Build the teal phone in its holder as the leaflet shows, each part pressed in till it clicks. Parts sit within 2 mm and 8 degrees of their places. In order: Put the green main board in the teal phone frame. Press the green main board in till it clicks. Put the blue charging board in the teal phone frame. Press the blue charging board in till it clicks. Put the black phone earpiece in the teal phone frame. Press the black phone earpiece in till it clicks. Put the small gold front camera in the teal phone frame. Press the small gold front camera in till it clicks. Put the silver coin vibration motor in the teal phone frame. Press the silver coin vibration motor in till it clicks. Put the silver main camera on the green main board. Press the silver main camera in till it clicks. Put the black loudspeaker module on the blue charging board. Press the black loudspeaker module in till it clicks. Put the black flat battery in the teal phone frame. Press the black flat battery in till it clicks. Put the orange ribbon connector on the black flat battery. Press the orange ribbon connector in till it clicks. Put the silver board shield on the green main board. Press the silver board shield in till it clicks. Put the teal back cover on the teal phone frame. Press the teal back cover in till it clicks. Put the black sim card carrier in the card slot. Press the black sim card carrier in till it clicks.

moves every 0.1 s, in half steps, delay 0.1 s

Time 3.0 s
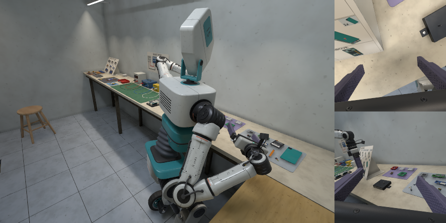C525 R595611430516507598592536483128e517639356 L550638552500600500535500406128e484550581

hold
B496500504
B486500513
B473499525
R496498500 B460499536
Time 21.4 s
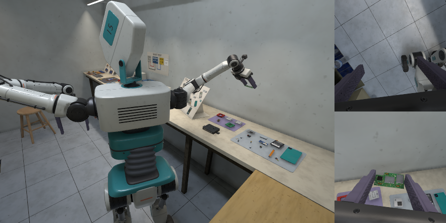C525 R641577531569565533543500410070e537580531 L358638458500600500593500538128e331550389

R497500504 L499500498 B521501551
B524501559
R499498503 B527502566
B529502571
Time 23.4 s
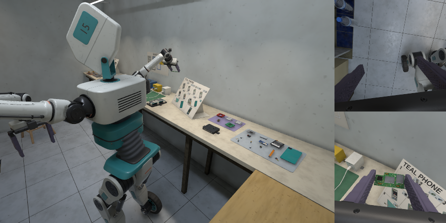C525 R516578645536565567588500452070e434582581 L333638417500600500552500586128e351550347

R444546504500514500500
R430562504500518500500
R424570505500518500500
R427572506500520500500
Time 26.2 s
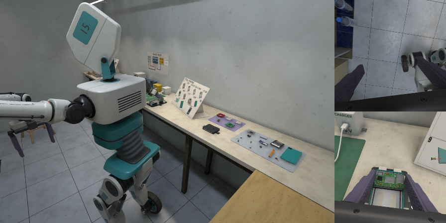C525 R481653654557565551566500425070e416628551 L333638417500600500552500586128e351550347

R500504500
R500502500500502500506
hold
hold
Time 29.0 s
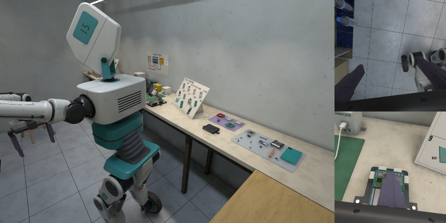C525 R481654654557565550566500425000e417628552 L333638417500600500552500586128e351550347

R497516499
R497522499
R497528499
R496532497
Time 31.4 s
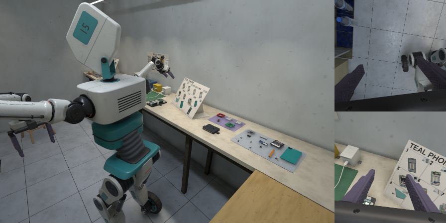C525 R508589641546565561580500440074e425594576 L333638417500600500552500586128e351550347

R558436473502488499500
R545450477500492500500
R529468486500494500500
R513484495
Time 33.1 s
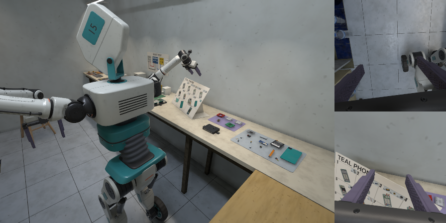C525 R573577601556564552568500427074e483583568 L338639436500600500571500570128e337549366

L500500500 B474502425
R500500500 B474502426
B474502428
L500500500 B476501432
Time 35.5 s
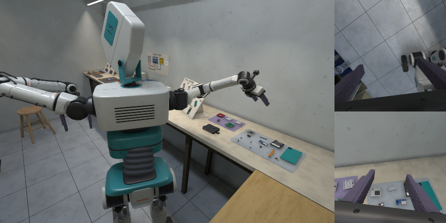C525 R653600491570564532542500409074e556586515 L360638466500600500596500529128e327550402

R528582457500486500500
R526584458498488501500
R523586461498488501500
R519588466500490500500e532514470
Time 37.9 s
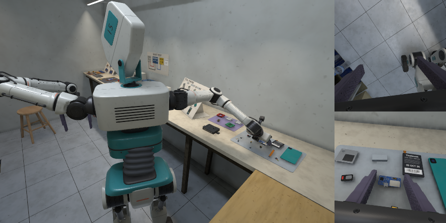C525 R664659476563564543556500417065e573587498 L360638466500600500596500529128e327550402

R500500500500500500497
hold
R500500500500500500497
hold
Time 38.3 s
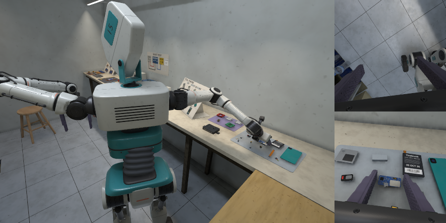C525 R664659476563564543556500417059e573587498 L360638466500600500596500529128e327550402

R500500500500500500497
hold
R500500500500500500497
hold
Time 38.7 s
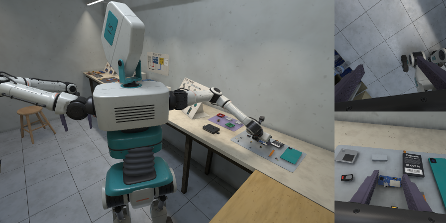C525 R664659476563564543556500417054e573587498 L360638466500600500596500529128e327550402

R500500500500500500497
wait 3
R500480500
R500456500
R500430500
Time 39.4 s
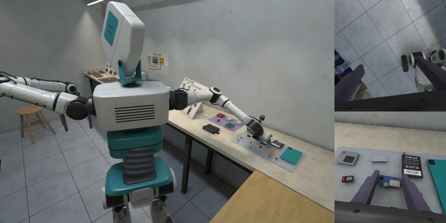C525 R664654476563565543556500417054e572587500 L360638466500600500596500529128e327549402

R501410502
R499402503
R495400507
R482406518500504500500
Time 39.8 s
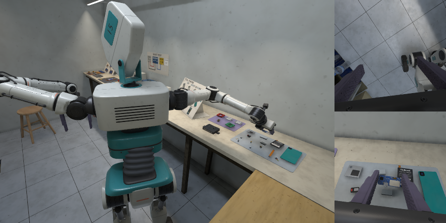C525 R663633477563565542556500417054e569585503 L360638466500600500596500529128e327549402

R471412531500508500500
R463418539502510499500
R460422540502510499500
R457422544502510499500
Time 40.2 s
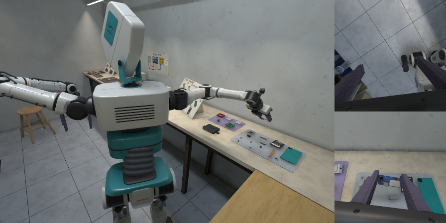C525 R655614484567565537549500413054e559584513 L360638466500600500596500529128e327549402

R456422547500510500500
R455426545500510500500
R454428546500512500500
R453430548500512500500e447502524
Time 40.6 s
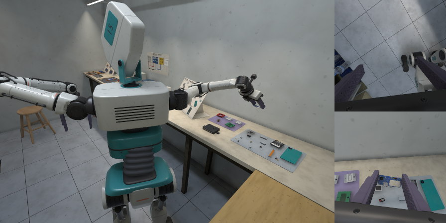C525 R645597495570565531541499409054e547583520 L360638466500600500596500529128e327549402

R451430549500512500500e452504520
R451432549501512502500
R453436548503512501500
R465450538502510499500
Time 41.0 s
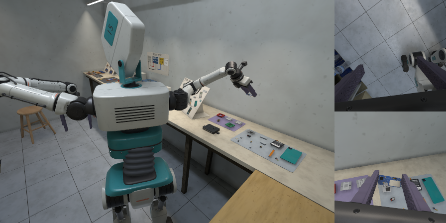C525 R634582505572565524531500405054e536583524 L360638466500600500596500529128e327550402

R477468525500506500500
R490486512
hold
R500500500
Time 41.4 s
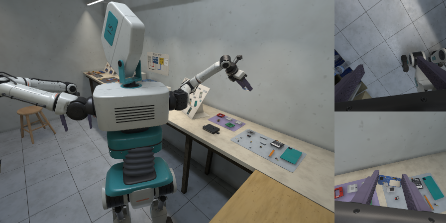C525 R631577509573565522529500404054e533582525 L360638466500600500596500529128e327550402

hold
B500500501
B502500506
B506500516
B510500528
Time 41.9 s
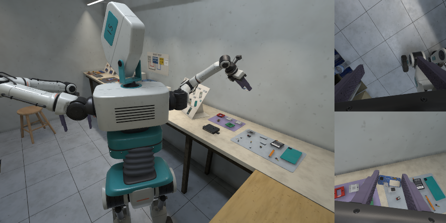C525 R629577514572565524531500405054e530582528 L359638465500600500595500531128e327550400

R497500504 B514501539
R497500504 L499500498 B517501549
B520501558
R499500503 B523501564
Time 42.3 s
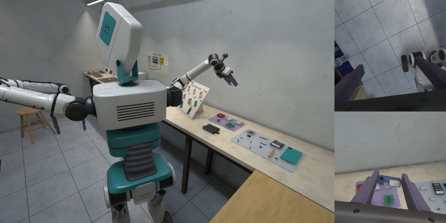C525 R610577545568565534545500411054e511582544 L351638456500600500589500545128e329550387

B525501569
R498500501 B526502573
L499500498 B526502575
R497498499 B526502575
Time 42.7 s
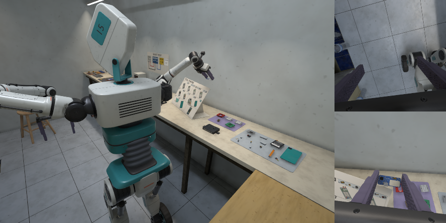C525 R574578586559565549564500423054e477582563 L341638442500600500577500564128e336550369

B525502573
B524502569
B522501564
R502500499 B519501557
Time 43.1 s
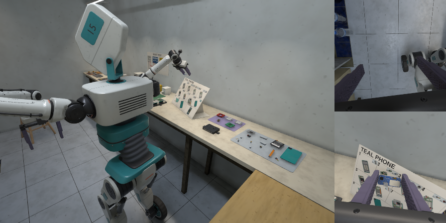C525 R531577617547565560579500438054e442582573 L335638425500600500562500579128e345550353

L500500500 B516501548
R504500498 B513501538
L500500500 B510500527
B506500516
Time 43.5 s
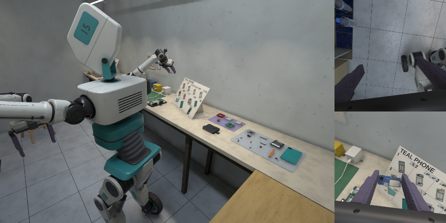C525 R504577630539565565586500449054e421582576 L333639416500600500551500586128e352550346

R504500500 L501500502
hold
hold
R500500500
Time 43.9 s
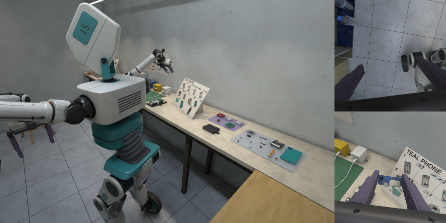C525 R503577631538565566586500449054e420582576 L333638415500600500551500586128e353550346

hold
hold
R487512500500502500500
R469526500500506500500
R449540501500512500500
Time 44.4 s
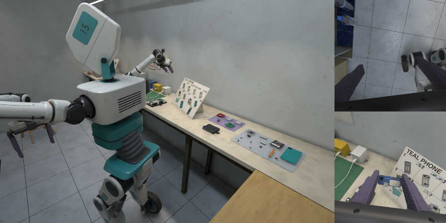C525 R500579631539565566586500449054e416585574 L333638415500600500551500586128e353550346

R434552502500514500500
R428560500500514500500
R430562499500516500500
R433564500498516501500
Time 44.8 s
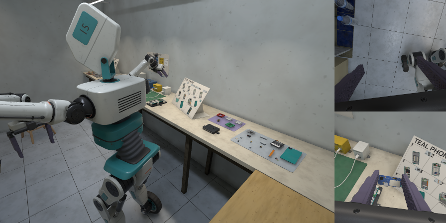C525 R486591631546564561580500440054e405600561 L333639415500600500551500586128e353550346

R433566500498514501500
R435568499500512500500e481560440
R437570500500512500500
R442574500498512501500
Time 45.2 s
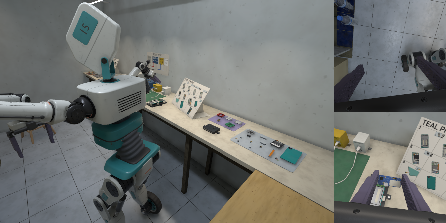C525 R471606631553564556573500431054e400613548 L333639415500600500551500586128e353550346

R446576500498510501500
R455582500500508500500
R467588501500506500500
R482592500501504502500
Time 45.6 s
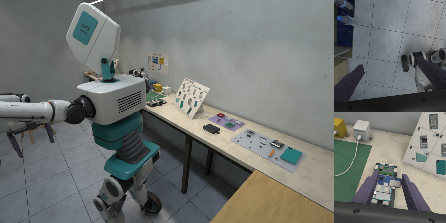C525 R460624631557564551567500426054e399622537 L333639415500600500551500586128e353550346

R493590499
R497570499498500501500
R500546500
R500522500
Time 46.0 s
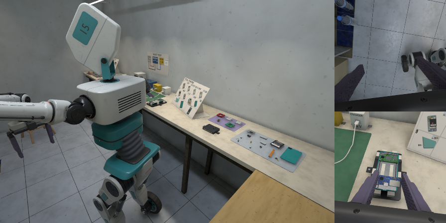C525 R459641631557565550566500425054e402629531 L333639415500600500551500586128e353550346

hold
hold
hold
R500500500
R505514506
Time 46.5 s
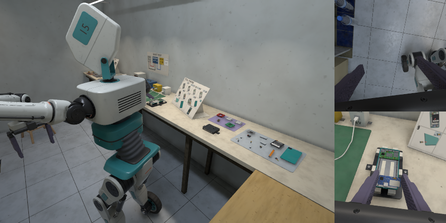C525 R459643631557565550566500425054e402629531 L333639415500600500551500586128e353550346

R514542515502498499500
R516550514
R508532507
R501516502e510510497
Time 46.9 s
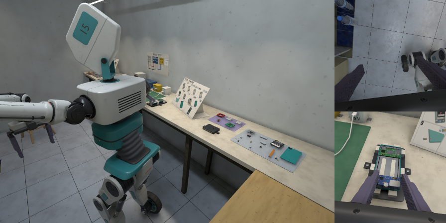C525 R461651634557564551567500426054e406633530 L333638415500600500551500586128e353550346

R498514501e510508497
R500512500
R500510500
hold
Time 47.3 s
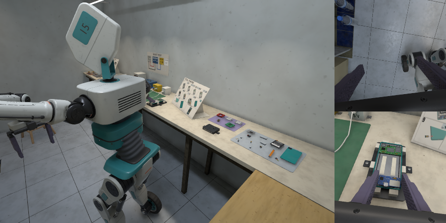C525 R461653634557564551567500426054e407634530 L333639415500600500551500586128e353550346

R500504500
R500502500500500500506
hold
hold
hold
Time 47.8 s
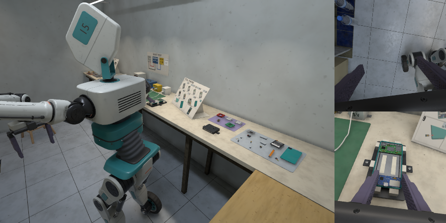C525 R461654634557564551567500426054e407634529 L333639415500600500551500586128e353550346

hold
hold
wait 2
R500494500
R500488500500500500460
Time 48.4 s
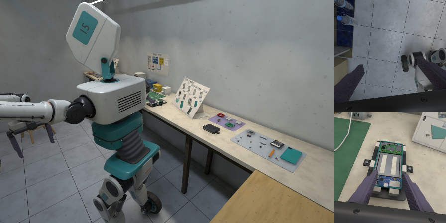C525 R461654634557564551567500426060e407634530 L333639415500600500551500586128e353550346

R500492500500500500460
R501502502500500500460
hold
R500502500500500500460
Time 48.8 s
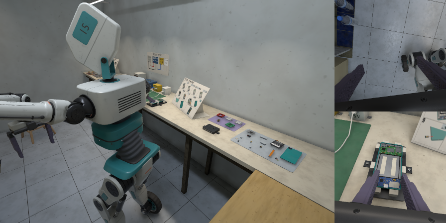C525 R461653634557564551567500426030e407634530 L333639415500600500551500586128e353550346

hold
hold
hold
R500502500
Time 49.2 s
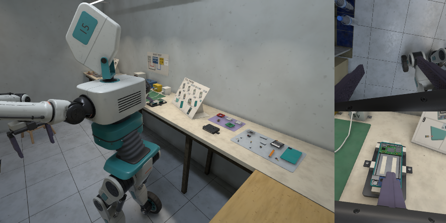C525 R461653634557564551567500426000e407634530 L333639415500600500551500586128e353550346

R500504500
R500506500
R500506500
R500508500
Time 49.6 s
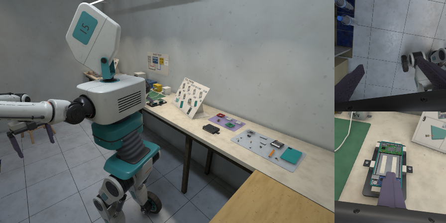C525 R461654634557564551567500426000e407634530 L333639415500600500551500586128e353550346

R500510500
R499514498
R499520498
R498524496
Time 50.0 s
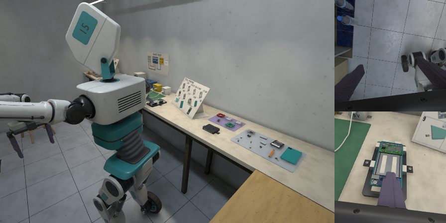C525 R461654634557563552567501426000e407635529 L333639415500600500551500586128e353550346

R498528496
hold
hold
R499506498
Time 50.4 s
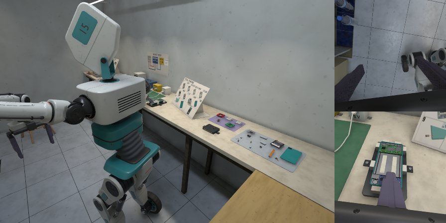C525 R461655634558562553567501426000e408635528 L333639415500600500551500586128e352550346

R500482500493500504534
R504442503
R503404501
R499396498
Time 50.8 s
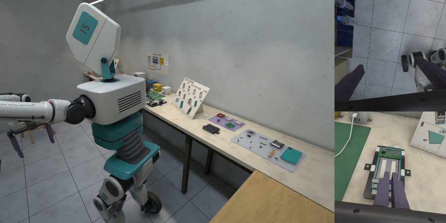C525 R461643634557564551567500426028e404630533 L333639415500600500551500586128e353550346

R504398498
R521404494500498500500
R538410487502496499500
R550416484502494499500e503470541
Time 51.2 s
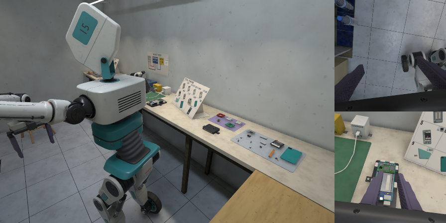C525 R466621632556564553568500427034e401620541 L333639415500600500551500586128e353550346

R558420482500492500500e509468549
R562424480500492500500
R563424479500492500500
R565426478499492498500
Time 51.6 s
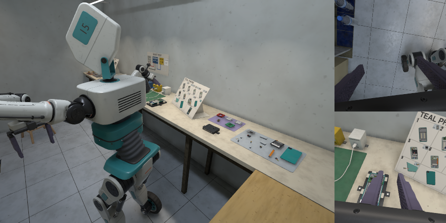C525 R479604628552565556573501432034e403611553 L333639415500600500551500586128e353550346

R567428477499492498500
R569430476500492500500
R571432477502492499500
R573434476502492499500
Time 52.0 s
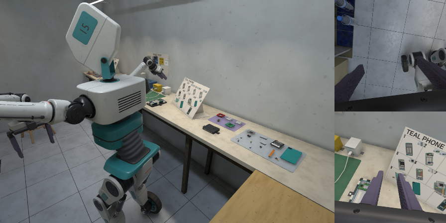C525 R494588623548564559577501437034e410597567 L333639415500600500551500586128e353550346

R571438476499492498500
R554452482499494498500
R535470489500496500500
R517486494
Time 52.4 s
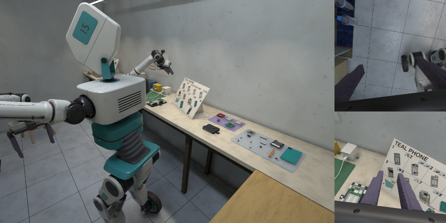C525 R506577618545565561581500441034e419583576 L333639415500600500551500586128e353550346

hold
hold
hold
B499500497
B496500489
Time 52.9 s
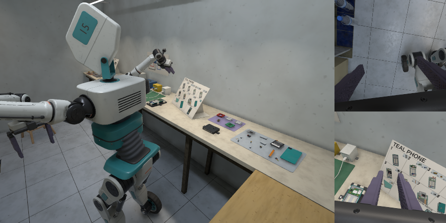C525 R507577618545565562581500441034e420583576 L333639415500600500551500586128e352550346

B492500477
R504500500 B487500465
L501500502 B483501454
B480501445
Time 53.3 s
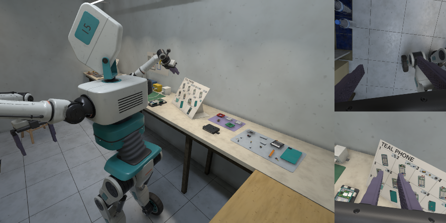C525 R525577609550565557575500434034e438583574 L334639422500600500558500582128e346550352

R502500499 B478501438
R502500499 B476502432
L501498502 B474502428
B473502425
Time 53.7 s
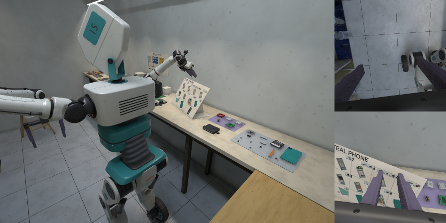C525 R564577582561565546560500420034e473582565 L339639437500600500573500568128e337549367

B474502425
B475502427
B476501432
B477501437
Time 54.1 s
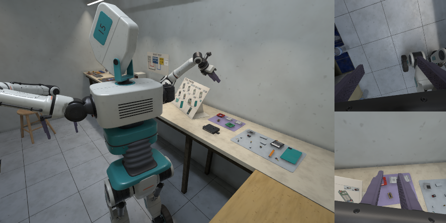C525 R600577542570565531541500409034e507582547 L348638453500600500587500550128e330549385

B480501445
B484501454
L498502501 B487501464
R497500504 L498502501 B491500475
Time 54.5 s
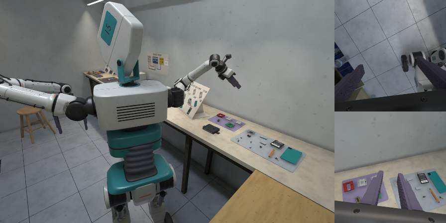C525 R620577510574565520526501403034e527582531 L357638462500600500594500535128e328549397

L499500498 B496500487
R497500504
hold
hold
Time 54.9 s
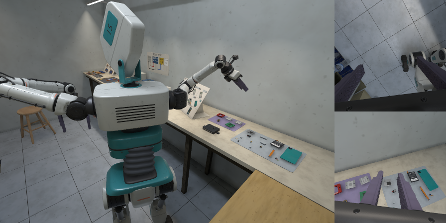C525 R623577503574565517522500402034e529583528 L359639464500600500595500532128e328550399

hold
R510512488500498500500
R519526475500496500500
R530542458500494500500
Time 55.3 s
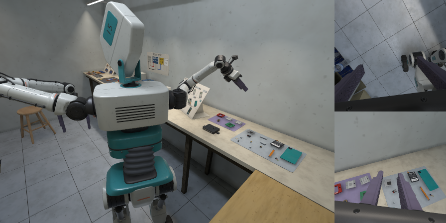C525 R624579502574564518523500403034e531583528 L359639464500600500595500532128e328550399

R539556444500492500500
R543562438500492500500
R543562438500492500500
R542564441500492500500
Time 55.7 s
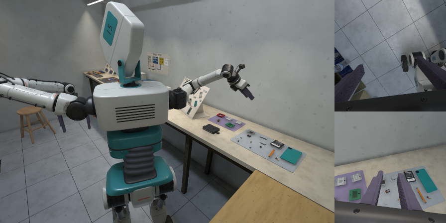C525 R633591489573565522529500404034e542582525 L359639464500600500595500532128e328550399

R541566444500494500500
R539568444499494498500
R537570445499492498500
R536572448500494500500
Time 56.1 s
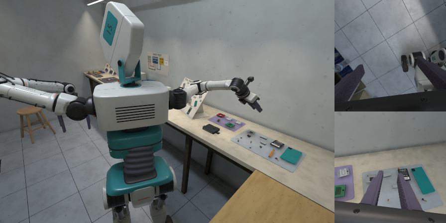C525 R642606477572564527535500406034e554581518 L359639464500600500595500532128e328550399

R536574451500494500500
R532576452498494501500
R528580457498496501500
R521588467500498500500
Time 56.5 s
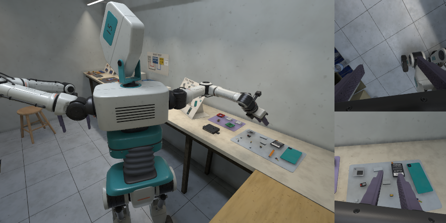C525 R649624466570564531540500408034e566581509 L359639464500600500595500532128e328550399

R514592479500498500500
R508594489
R502592495
R499572498
